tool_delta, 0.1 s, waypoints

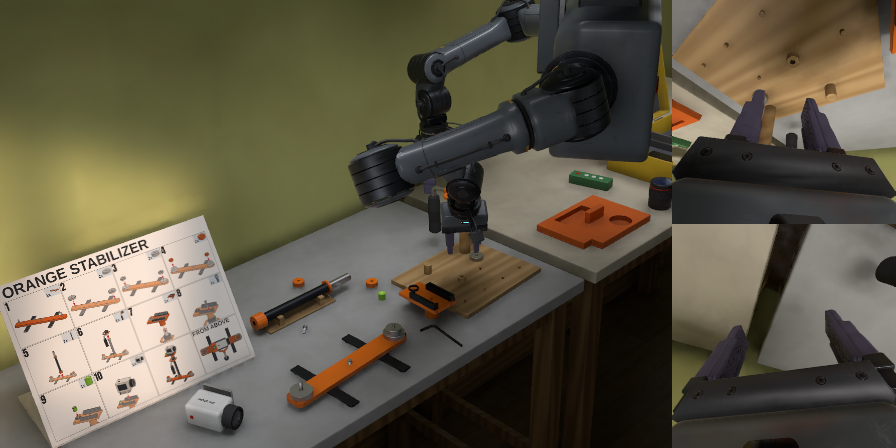R 189 945 2052, 0 100 0, -30 0 -96, 94. L 219 955 1725, 3 92 38, -100 2 2, 46. Base. Camera 1049, -3 46 89, 100 6 0

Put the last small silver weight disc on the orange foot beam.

R500500499 L458462535501489507500 B500500500
